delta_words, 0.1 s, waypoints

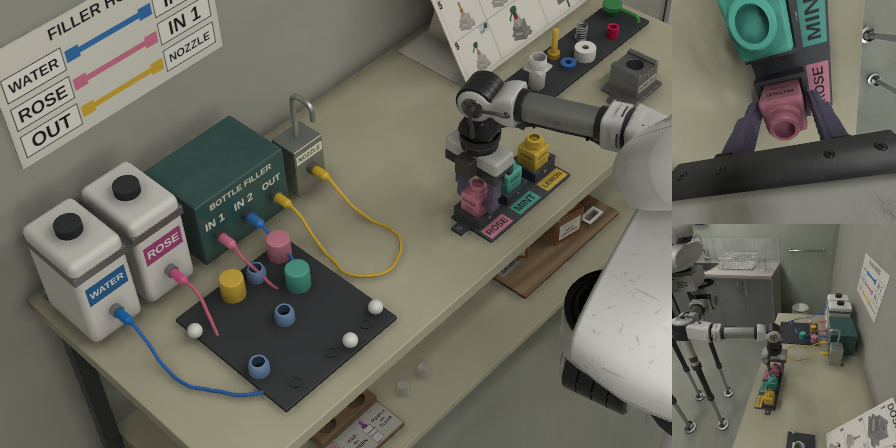R 154 1377 1393, 0 100 0, 70 0 -71, 55. Base. Camera 1426, -5 72 70, 100 7 0

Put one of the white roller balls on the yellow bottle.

R up 30 ccw 1 close 17 B500500500
